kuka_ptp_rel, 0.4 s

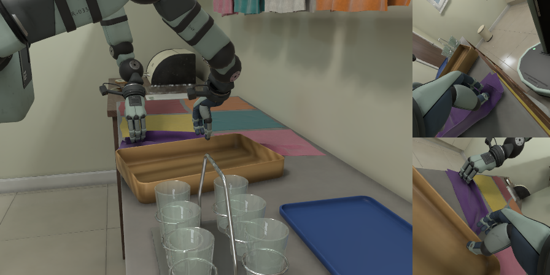R joints 116 -3 22 74 -23 -38 -71, 520 40 60, 0 -1 -100, -13 99 -1, 36, tips 13 15 105, 18 64 106, 3 64 105, -11 64 102. L joints 131 16 -12 123 -35 -18 -104, 359 179 20, 0 -1 -100, 3 100 -1, 0, tips 15 -39 101, 16 -50 105, 3 -37 105, -11 -38 102. Torso joints 675. Base. Camera 243 -877 342, 28 91 -29, 95 -30 0

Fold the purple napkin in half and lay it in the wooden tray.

R: PTP_REL {A1 -3.33, A2 -0.80, A3 -0.87, A4 -1.62, A5 -0.09, A6 1.53, A7 -1.17}
R: GRIP(35.8)
L: GRIP(0.3)
